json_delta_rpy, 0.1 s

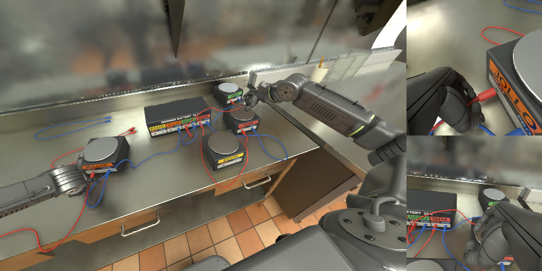R 560 -359 210, 20 50 -84, 94 -34 2, 8, tips 15 25 91, 15 55 91, 5 36 62, -8 33 56, -18 32 50. L 544 292 21, 41 -32 -86, -21 -95 25, 1, tips 14 -29 90, 15 -49 92, 5 -36 62, -9 -34 55, -18 -33 50. Base. Head -20 45. Camera 130 -28 561, 66 -24 -71, -34 -94 0

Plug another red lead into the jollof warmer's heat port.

{"left": {"grip": 0.00, "index": {"index_x": -0.3, "index_y": 1.7, "index_z": 0.1}}}
